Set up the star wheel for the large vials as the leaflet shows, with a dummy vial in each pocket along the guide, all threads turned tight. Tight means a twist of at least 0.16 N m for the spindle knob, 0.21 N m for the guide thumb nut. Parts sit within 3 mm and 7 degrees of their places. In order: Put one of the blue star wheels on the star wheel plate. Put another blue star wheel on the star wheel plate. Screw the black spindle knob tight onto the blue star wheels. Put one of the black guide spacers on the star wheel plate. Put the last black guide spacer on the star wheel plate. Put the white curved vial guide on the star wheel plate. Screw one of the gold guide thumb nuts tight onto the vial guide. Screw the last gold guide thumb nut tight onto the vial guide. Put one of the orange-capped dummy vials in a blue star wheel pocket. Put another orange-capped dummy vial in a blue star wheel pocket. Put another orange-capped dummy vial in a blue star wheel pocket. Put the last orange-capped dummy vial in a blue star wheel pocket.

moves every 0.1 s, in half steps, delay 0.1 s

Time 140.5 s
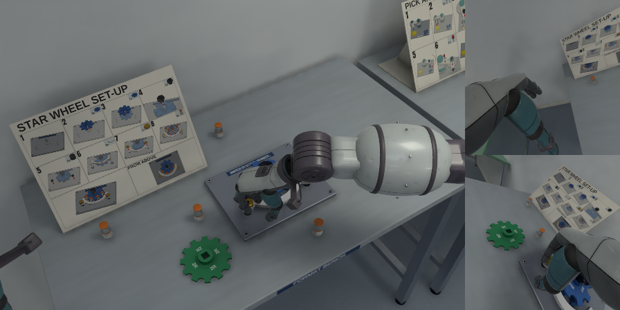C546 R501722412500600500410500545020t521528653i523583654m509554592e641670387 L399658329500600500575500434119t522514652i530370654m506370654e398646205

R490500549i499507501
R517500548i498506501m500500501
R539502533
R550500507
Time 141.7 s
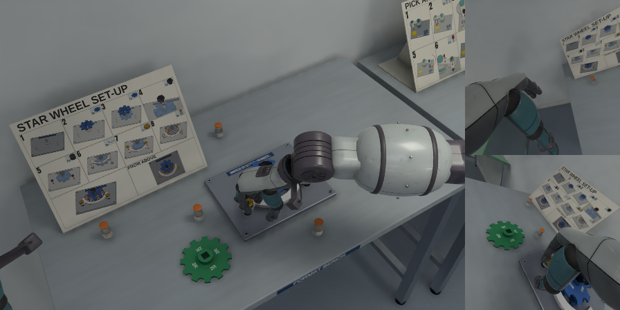C546 R501722412500600500411500545021t521528653i523584654m509554593e641671387 L399658329500600500575500434119t522514652i530370654m506370654e398647205

R489500547i498507501
R519500547i498506501
R539500533
R546500509
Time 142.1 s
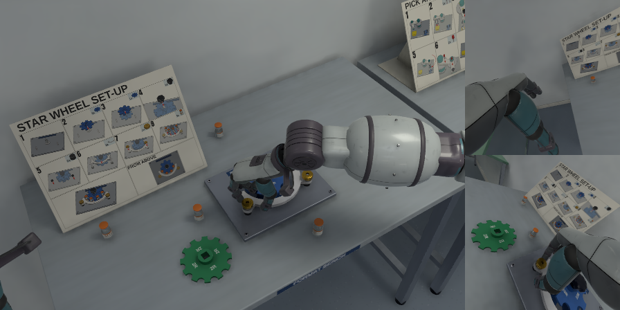C546 R501722420500600499410500544025t521528653i521593655m509554593e637670389 L399658329500600500575500434119t522514652i530370654m506370654e398647205

R544500485i500497500
R528500464i500496500
R508500452
R481500453i500494499
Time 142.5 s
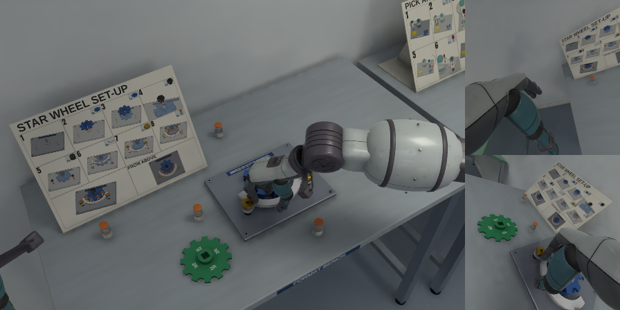C546 R509722417499600500411499546024t521528653i522591655m509554593e646671385 L400658329500600500575500433119t522514652i530370654m506370654e398647206

R461502467
R450504491
R451504515i499504500e455486525
R468500536i499505501
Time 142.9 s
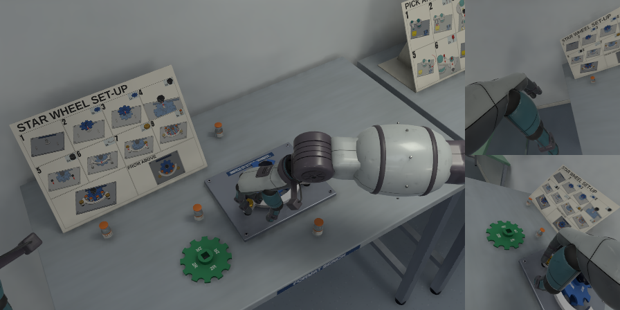C546 R501722412500600500411500545021t521528653i523583654m509554593e641671387 L399658329500600500575500434119t522514652i530370654m506370654e398647205

R489498547i499507501
R517500548i498506501
R537502534i498502500
R548502508
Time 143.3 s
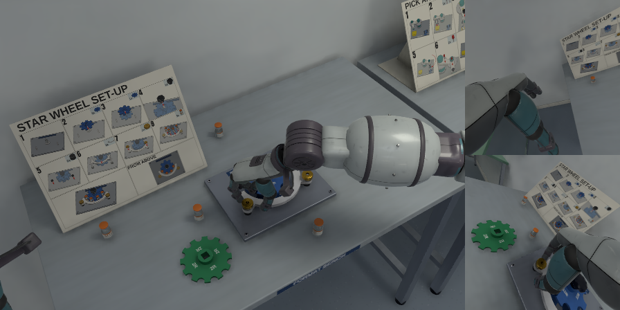C546 R501722420500600499410500544025t522528653i522593655m509554593e637670389 L399658329500600500575500434119t522514652i530370654m506370654e398646205

R546500484i500498500
R529498466i500496499
R508498452i500494499
R481500453i500494499
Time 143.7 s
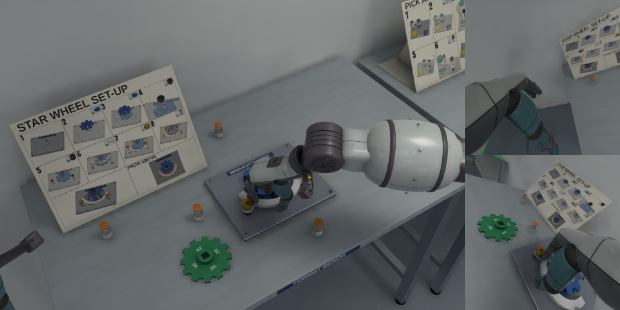C546 R509722417499600500411499546024t521528653i522591655m509554593e646671385 L400658329500600500575500433119t522514652i530370654m506370654e398647206

R459502468
R450502493
R452502517i499503501e455486525
R468502538i499505501
